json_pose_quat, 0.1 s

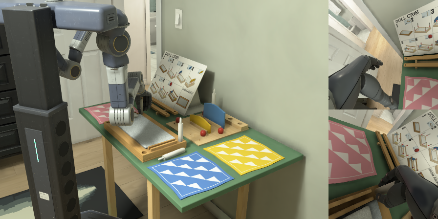R 475 -118 62, -1 -2 -100, 99 17 -1, 15, tips 16 28 125, 21 59 126, 4 58 125, -13 53 121, -28 55 109. L 583 112 336, 2 1 -100, -100 -1 -2, 96, tips 15 12 123, 21 -106 124, 4 -106 125, -13 -107 122, -28 -104 102. Base. Camera -1029 -873 783, 85 35 -40, 38 -93 0
{"right": {"position": [0.475, -0.118, 0.062], "rotation": [0.005, 0.644, 0.765, -0.012], "gripper": 0.015, "thumb": [0.016, 0.028, 0.125], "index": [0.021, 0.059, 0.126], "middle": [0.004, 0.058, 0.125], "ring": [-0.013, 0.053, 0.121], "little": [-0.028, 0.055, 0.109]}, "left": {"position": [0.583, 0.112, 0.336], "rotation": [0.009, -0.710, 0.704, -0.005], "gripper": 0.096, "thumb": [0.015, 0.012, 0.123], "index": [0.021, -0.106, 0.124], "middle": [0.004, -0.106, 0.125], "ring": [-0.013, -0.107, 0.122], "little": [-0.028, -0.104, 0.102]}, "base": [0.000, 0.000, 0.000]}

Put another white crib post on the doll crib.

{"right": {"position": [0.474, -0.118, 0.063], "rotation": [0.006, 0.644, 0.765, -0.014], "gripper": 0.001, "thumb": [0.015, 0.034, 0.124], "index": [0.021, 0.054, 0.125], "middle": [0.004, 0.057, 0.125]}, "left": {"position": [0.583, 0.111, 0.336]}}
